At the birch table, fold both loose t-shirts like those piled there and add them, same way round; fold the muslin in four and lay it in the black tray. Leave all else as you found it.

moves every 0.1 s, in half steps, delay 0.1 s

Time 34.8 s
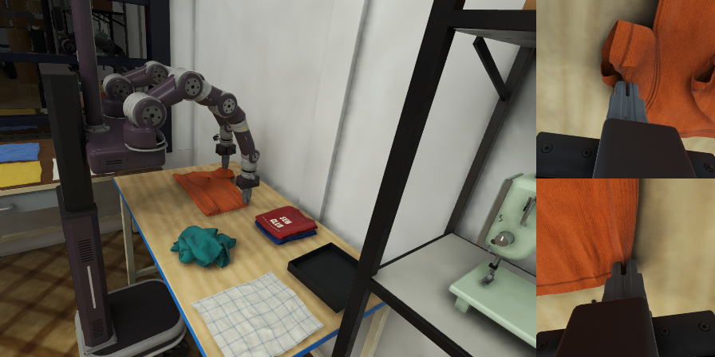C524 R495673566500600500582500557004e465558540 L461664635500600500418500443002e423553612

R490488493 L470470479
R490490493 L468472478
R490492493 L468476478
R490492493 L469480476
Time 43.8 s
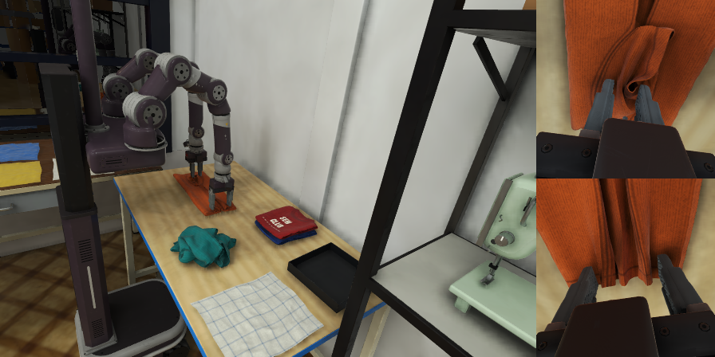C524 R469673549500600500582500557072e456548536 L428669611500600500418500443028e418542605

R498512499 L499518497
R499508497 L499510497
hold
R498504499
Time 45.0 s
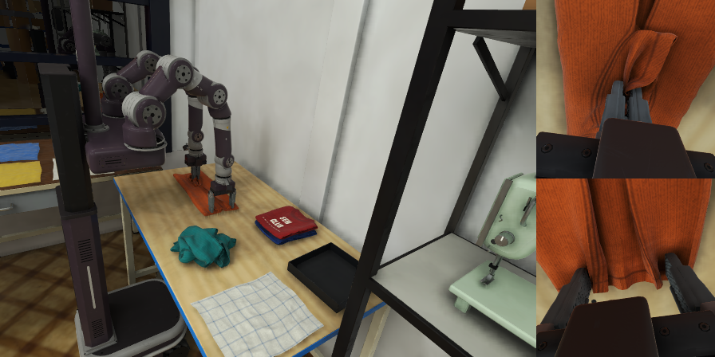C524 R470675550500600500582500557089e457551537 L427672610500600500418500443005e419546606

R505504503 L498500499
R504504502
R504504502
hold
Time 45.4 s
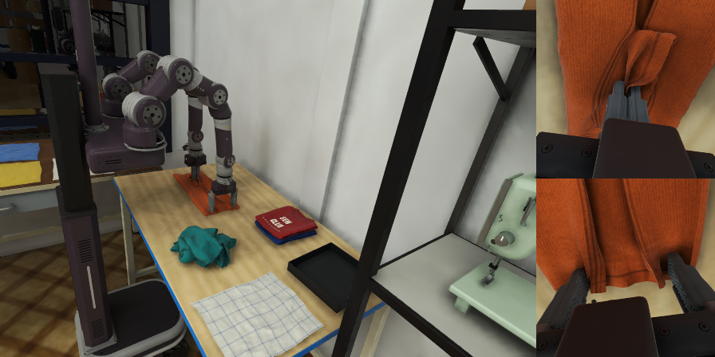C524 R471675551500600500582500557094e457551537 L427673610500600500418500443005e419546606

hold
hold
L497494496502500496500
L494488495504500495500
R498502499 L488482492506500492500
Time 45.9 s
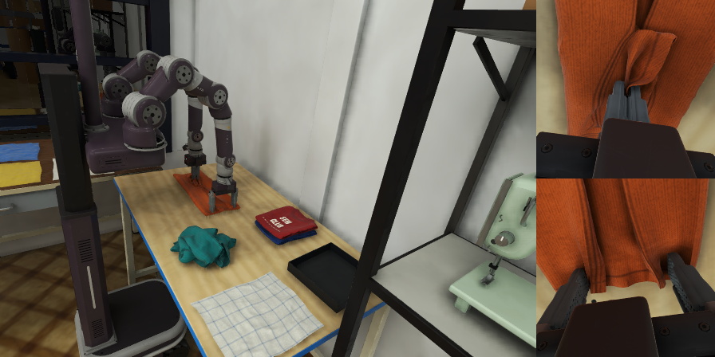C524 R471675551500600500582500557094e457551537 L427672610501600501418501443005e419545606

L485478489509500486500
L484480488511500485500
R500500500 L484486488510500487500
R500500500 L484492488509500486500
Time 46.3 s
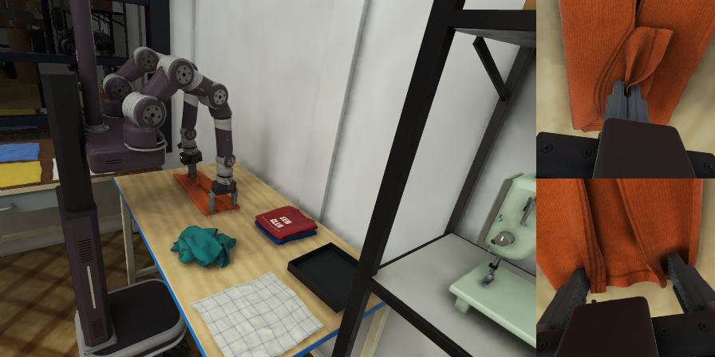C524 R471675551500600500582500557094e457551537 L424668608510599507419512443005e417541603

L484498488510500485500
R498498499 L482502487511500485500
L482502487511500485500
L484504488510500485500
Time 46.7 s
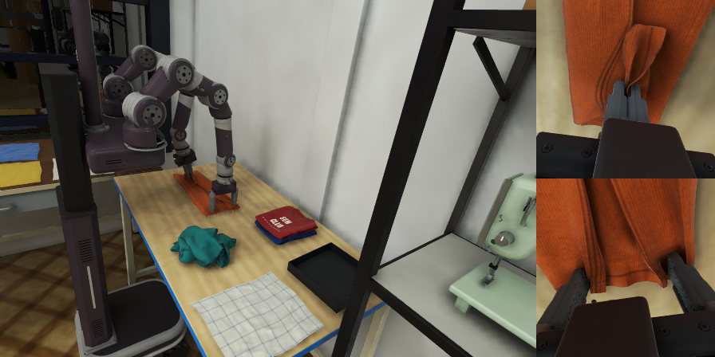C524 R471675551500600500582500557094e457551537 L421668606521597515420525445005e416543601

L484506488510500485500
R498498499 L484508488511500485500
L484510488511500485500
L484514488509500486500
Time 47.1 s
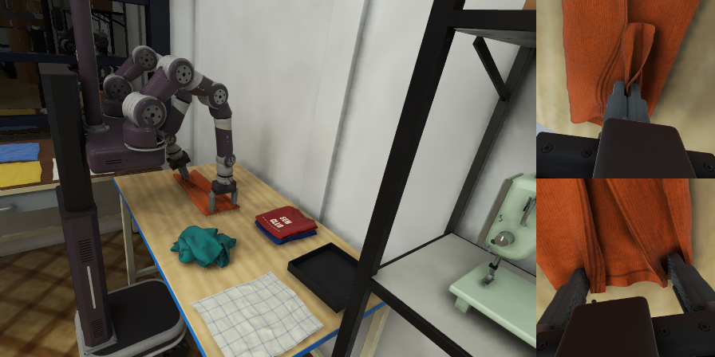C524 R471675551500600500582500557094e457551537 L417669603531592522424538447005e416549598

L485518490509500486500
L488516492507500490500
L492510494505500494500
hold
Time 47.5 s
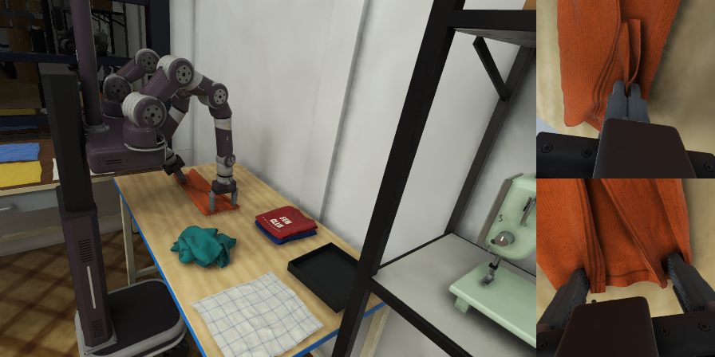C524 R471675551500600500582500557094e457551537 L415673601540587528428549450005e415558595

L496500498
hold
hold
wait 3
L498500499e514510509
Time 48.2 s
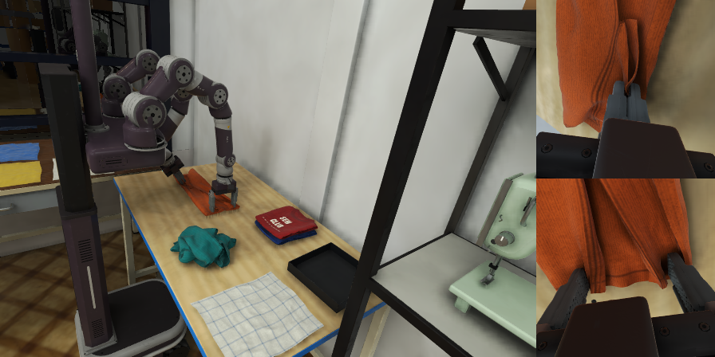C524 R471675551500600500582500557094e457551537 L414673601541587529429550451005e415560594

Le529516514
Le533520515
Le529520514
Le527520513
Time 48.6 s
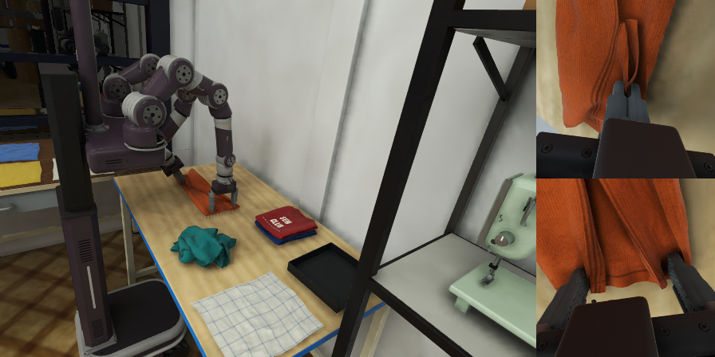C524 R471675551500600500582500557094e457551537 L414673601541587529429550451005e420562597

Le525520512
Le523518513
Re502502501 L498498499e514506509
L500494500496500503500e508494511
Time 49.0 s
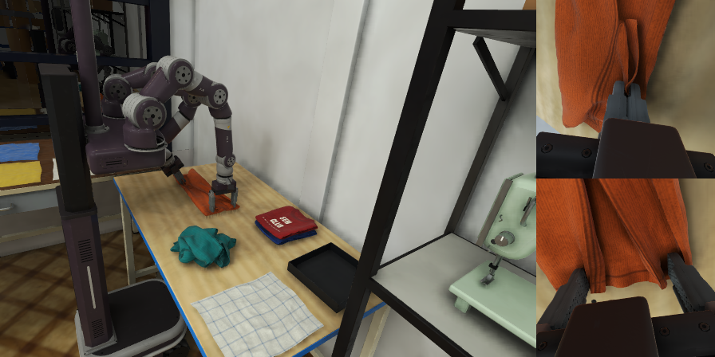C524 R471675551500600500582500557094e457551537 L414673601541587529429550451005e425565599

L504490502495500506500e505474513
R498502499 L505484504493500510500
L510478507491500514500
L514474509490500515500
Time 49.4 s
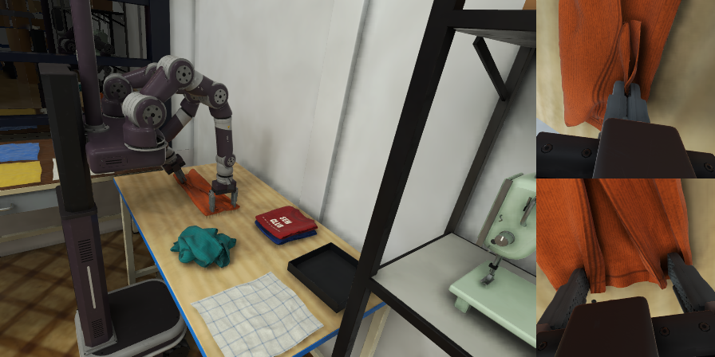C524 R471675551500600500582500557094e457551537 L415671602537589525427545449005e427561601

R499502497 L515472511488500516500
L516472512487500518500
L518474513487500518500
L520474514488500516500
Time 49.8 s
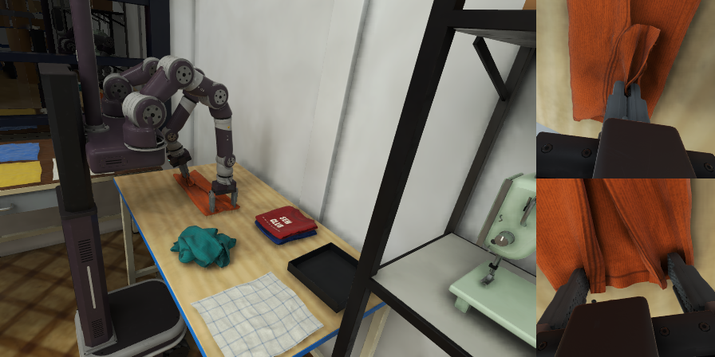C524 R471675551500600500582500557094e457551537 L419665604523596516421528445005e424542605

L523474517490500515500
L525474518491500514500
L528472520492500512500
L532472522493500510500
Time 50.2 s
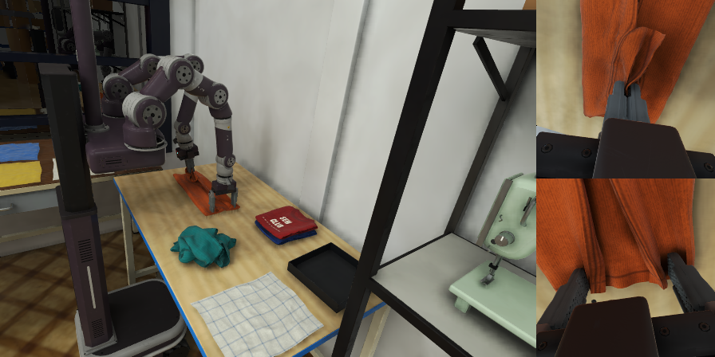C524 R471675551500600500582500557094e457551537 L423660608514599509419517444005e422534606

L534476523493500510500
L534478523493500510500
L534482521492500512500
L534488523493500510500
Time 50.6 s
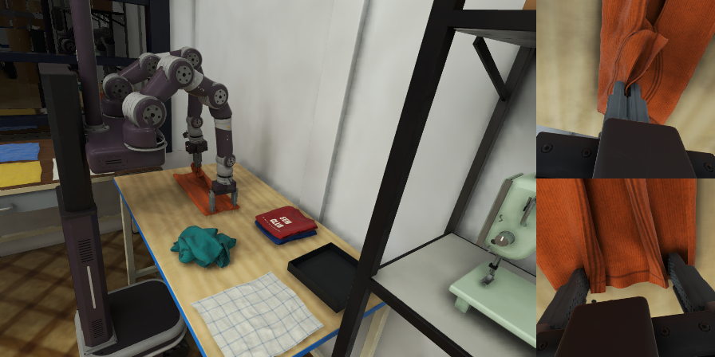C524 R471675551500600500582500557094e457551537 L431655613506600504418507443005e420528607

L534494525497500507500
L534500525
L534506525
L536510526
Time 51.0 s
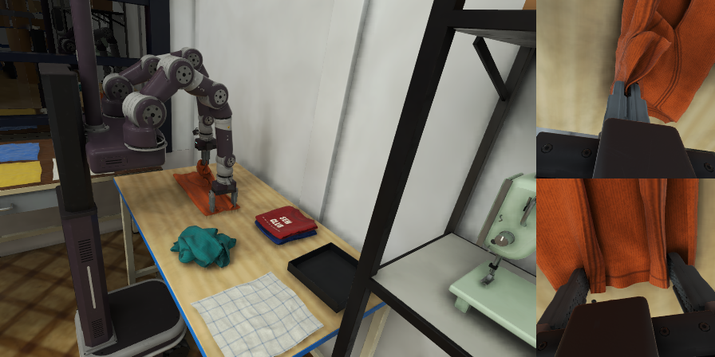C524 R471675551500600500582500557094e457551537 L440654619500600500418500443005e421531608

L538514527
L536516526
L534518523
L532520522
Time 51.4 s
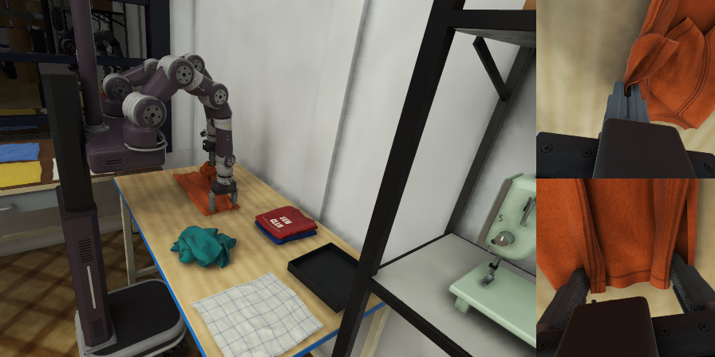C524 R471675551500600500582500557094e457551537 L448657624500600500418500443005e423536610

L530522521
L526524519
L522526515
L517524510
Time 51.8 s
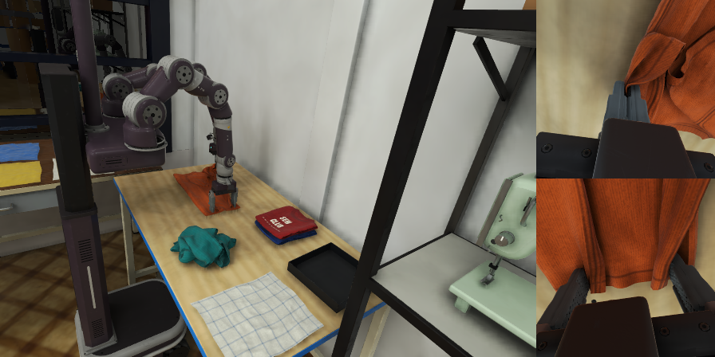C524 R471675551500600500582500557094e457551537 L455662629500600500418500443005e425544612

L510516507
L507508503
hold
hold
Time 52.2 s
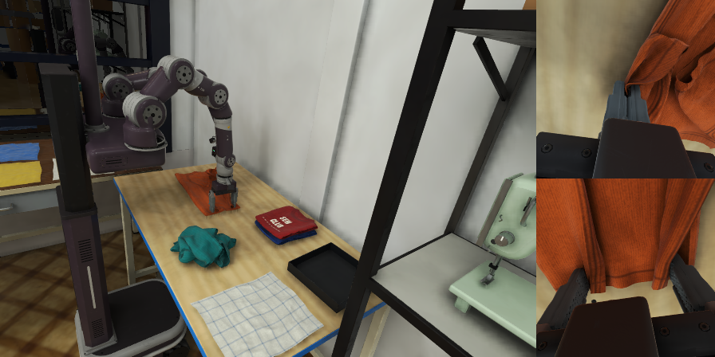C524 R471675551500600500582500557094e457551537 L457667631500600500418500443005e426550612

L498498499
hold
hold
hold
hold
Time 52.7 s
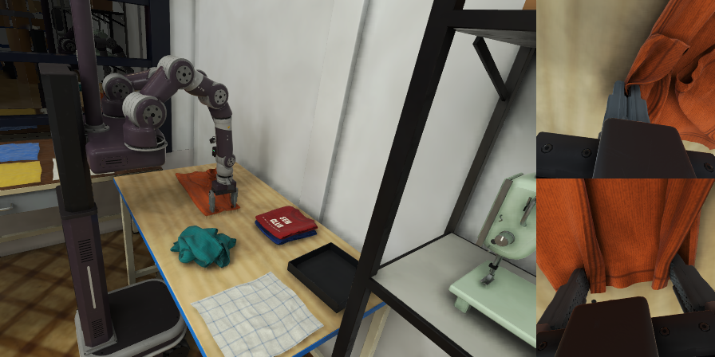C524 R471675551500600500582500557094e457551537 L458667631500600500418501443005e426550612

hold
hold
L505506504
L512514508
L512518508
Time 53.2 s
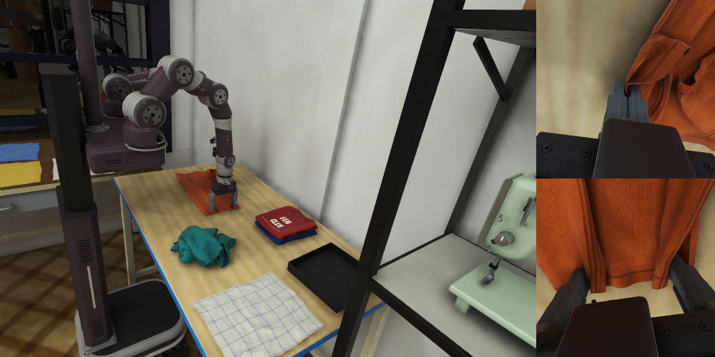C524 R471675551500600500582500557094e457551537 L458668632500600500418500443005e426551612

L512520508
L510520507
L508518506
L503510504
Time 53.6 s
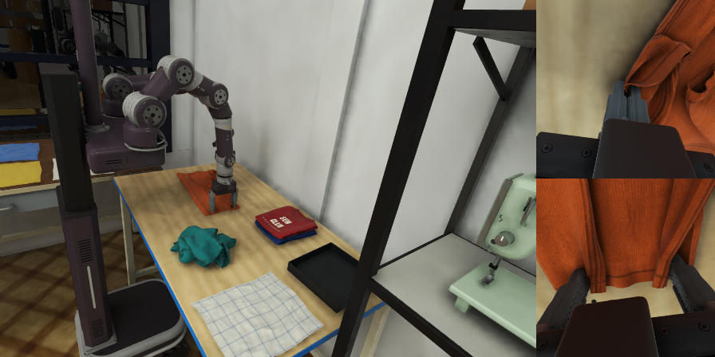C524 R471675551500600500582500557094e457551537 L461673634500600500418500443005e426557613

L500502500
hold
hold
L498498499500500500511
hold
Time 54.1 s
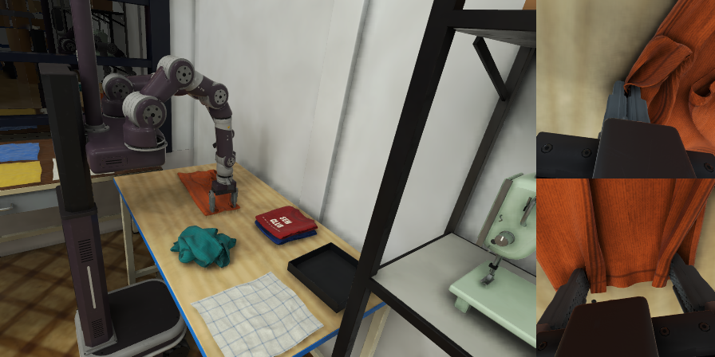C524 R471675551500600500582500557094e457551537 L462674634500600500418500443010e426559613

L498498499500500500514
hold
L501496498500500500504
L501488498
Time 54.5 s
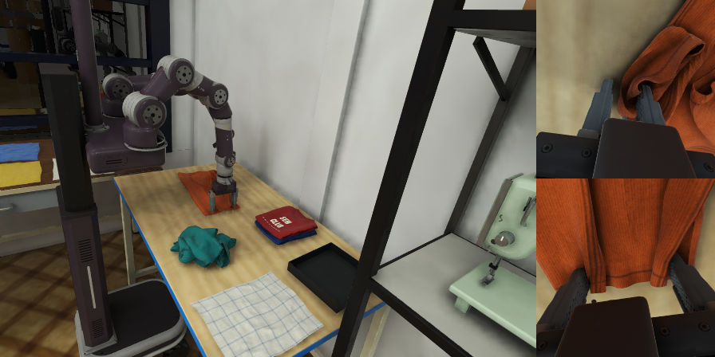C524 R471675551500600500582500557094e457551537 L462674634500600500418500443034e426559613

L498478499
L496482498
hold
hold
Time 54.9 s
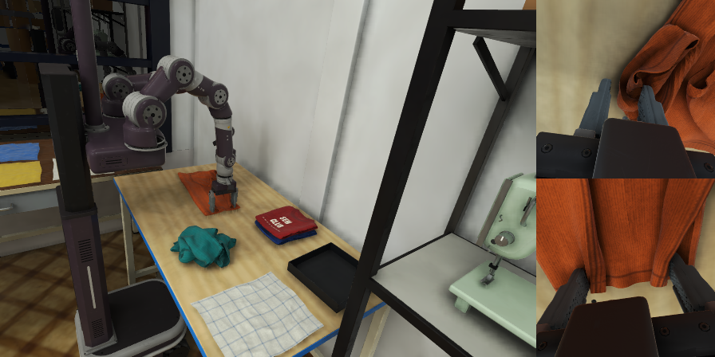C524 R471675551500600500582500557094e457551537 L462671634500600500418500443034e426557613

hold
hold
R496490498
R495474502
R494458508
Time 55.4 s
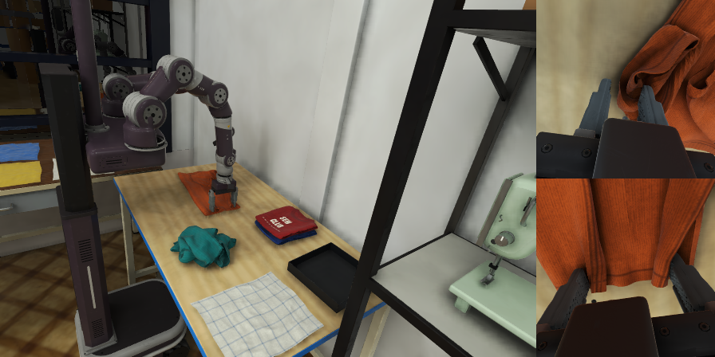C524 R471674551500600500582500557094e457550537 L462671634500600500418500443034e426557613

R490450517500500500496
R481458531 L498498499
R471472542500500500493
R463482555
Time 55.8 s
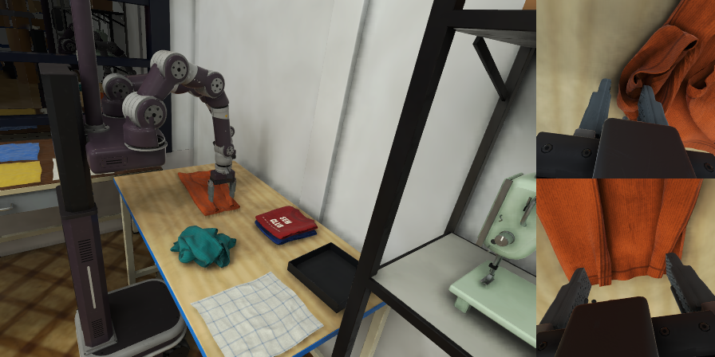C524 R468664556500600500582500557086e453542538 L462671634500600500418500443034e426557613

R457486568502500501496
R454488573
R452492573500500500497
R453496571
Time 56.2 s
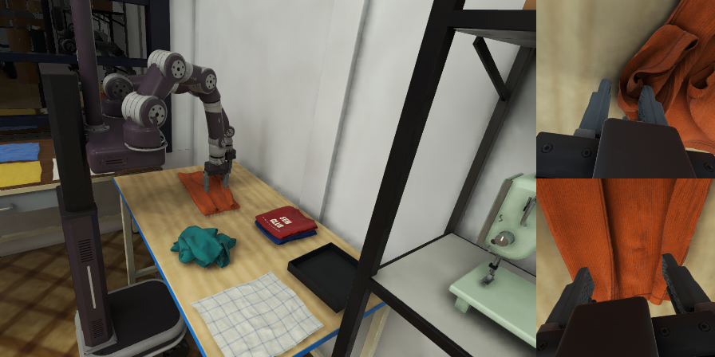C524 R458662571501600500582499557079e445540546 L462671634500600500418500443034e426557613

R455498572502500501496
R453500571
R453502571502500501497
R455506567
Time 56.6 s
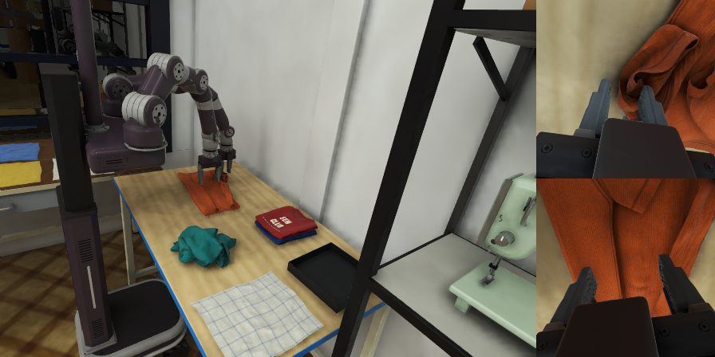C524 R448662587501600500582500557072e436543554 L462671634500600500418500443034e426557613

R457510562
R465516550
R474524536
R485528522
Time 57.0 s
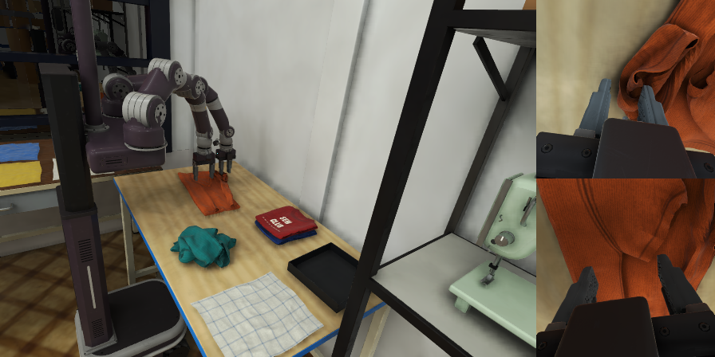C524 R440665600501600500582500557072e430549560 L462671634500600500418500443034e426557613

R493526510
R496514503
R498504499
hold
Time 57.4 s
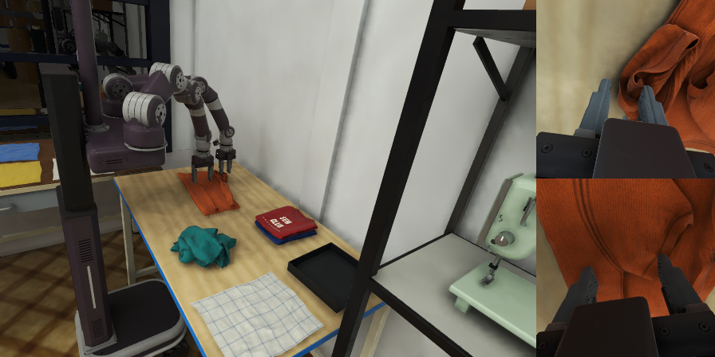C524 R438669602501600500582500557072e428555562 L462671634500600500418500443034e426557613

hold
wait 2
R500498496
hold
hold
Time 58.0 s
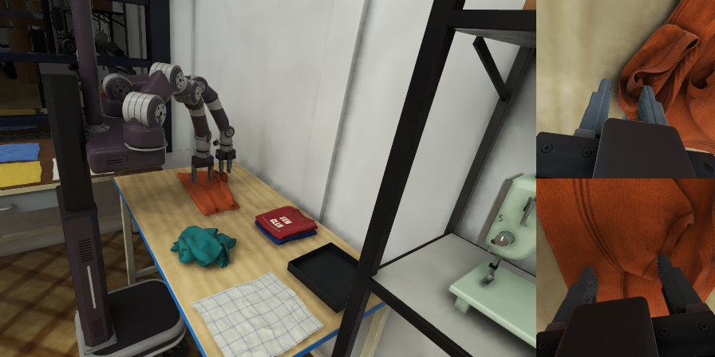C524 R438669602501600500582499557072e428555562 L462671634500600500418500443034e426557613

hold
R501506498 L504498495500500500497
R501514498 L508500493500500500496
R499516497 L506502492
R499516497 L503504495
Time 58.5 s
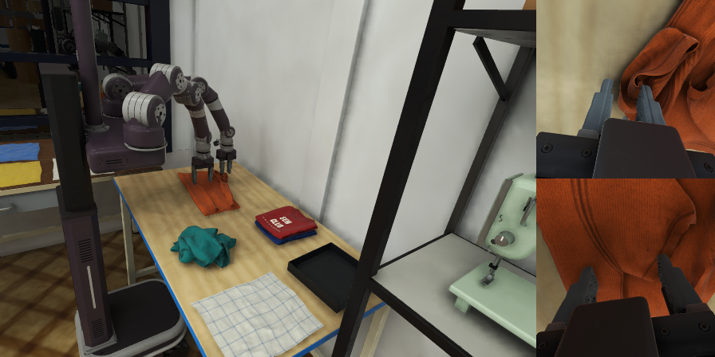C524 R438671602500600500582500557072e429557562 L463671634500600500418500443030e427557612

R499516497 L499508497
R499516497 L499510497
R500510500500500500497
R501502498500500500496
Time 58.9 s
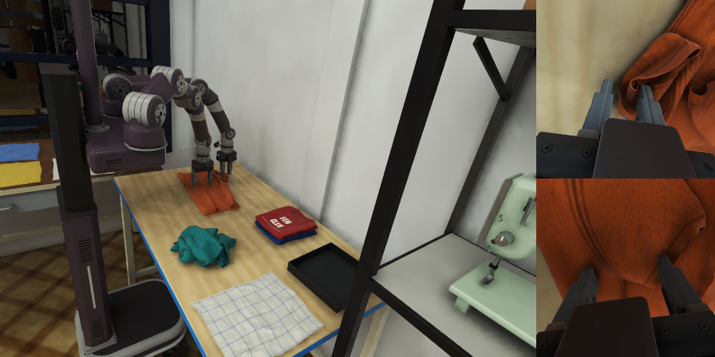C524 R438675602500600500582500557072e429561563 L463673633500600500418500443030e427559612

hold
hold
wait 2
L498498499502500501492
R498502495500500500503
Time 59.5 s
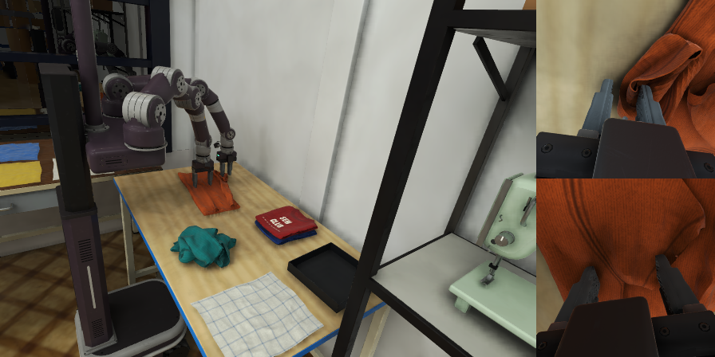C524 R438675602500600500582500557068e429561563 L463673633500600500418500443030e427560612

L499498497
hold
hold
L499498497
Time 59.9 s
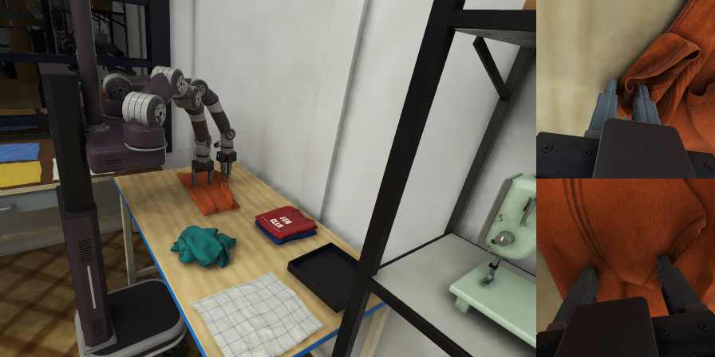C524 R438675602500600500582499557071e429561563 L463673633500600500418500443022e427560612

L499498497500500500492
hold
hold
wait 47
L499498497500500500493
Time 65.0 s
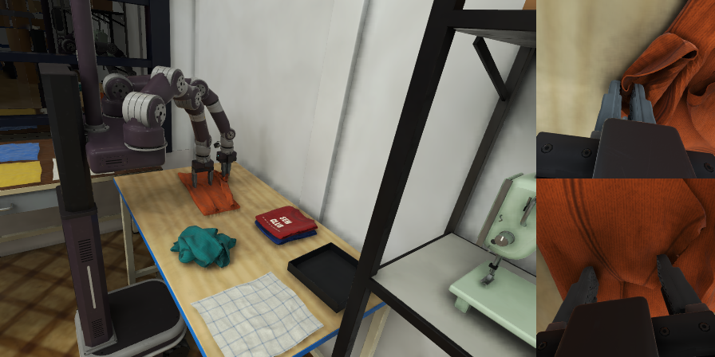C524 R438675602500600500582499557071e429561563 L463673633500600500418500443014e427560612

hold
hold
hold
L498498499500500500495
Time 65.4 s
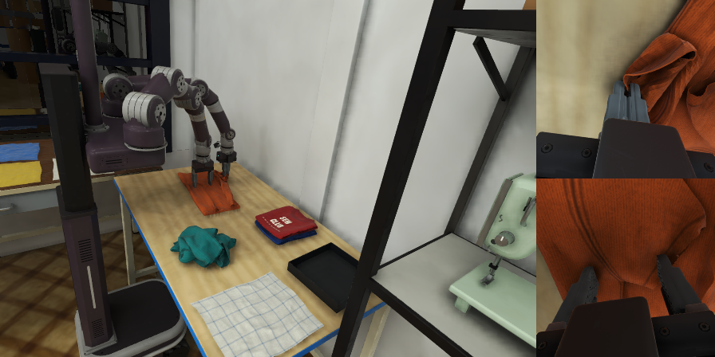C524 R438675602500600500582499557071e429561563 L463673633500600500418500443005e427560612

hold
hold
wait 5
L504494500501500498500
L507490503502500496500
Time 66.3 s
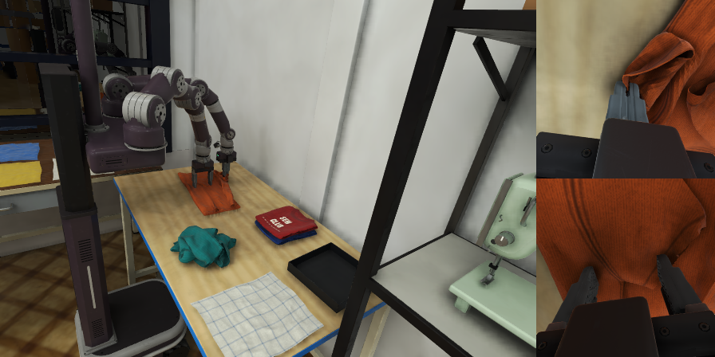C524 R438675602500600500582499557071e429561563 L463673633500600500418500443003e427560612

L510488507504500495500
L512488508504500495500
L514490509503500495500
R499502497500500500497 L515492510503500495500
